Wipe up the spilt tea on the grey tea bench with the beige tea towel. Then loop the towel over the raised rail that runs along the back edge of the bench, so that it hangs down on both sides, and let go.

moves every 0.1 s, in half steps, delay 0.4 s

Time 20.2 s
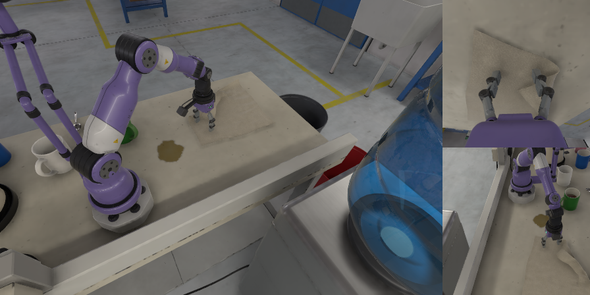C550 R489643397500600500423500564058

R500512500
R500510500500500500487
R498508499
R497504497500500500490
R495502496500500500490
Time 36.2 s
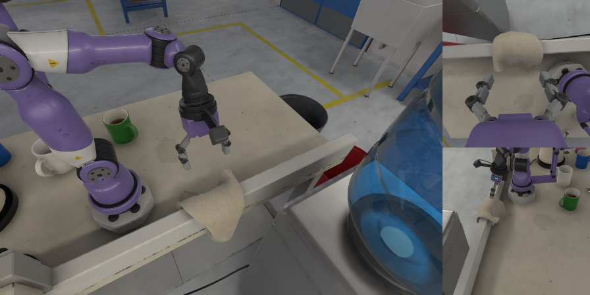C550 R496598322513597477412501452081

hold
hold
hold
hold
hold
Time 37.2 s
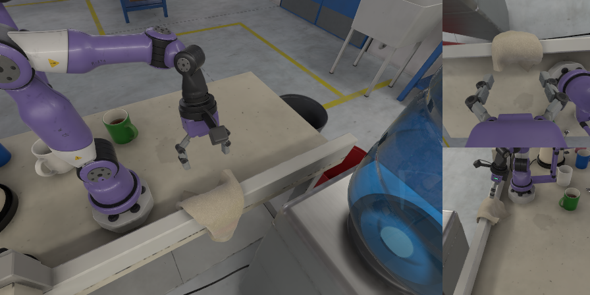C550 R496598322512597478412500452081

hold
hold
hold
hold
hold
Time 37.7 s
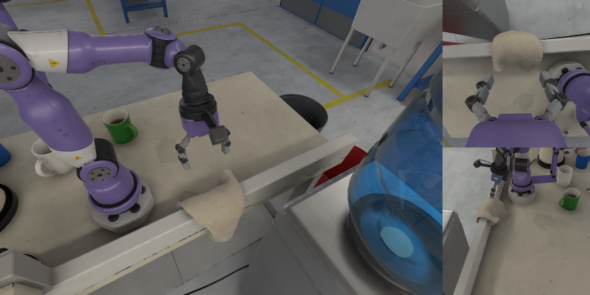C550 R496598322512597478412500452081

done
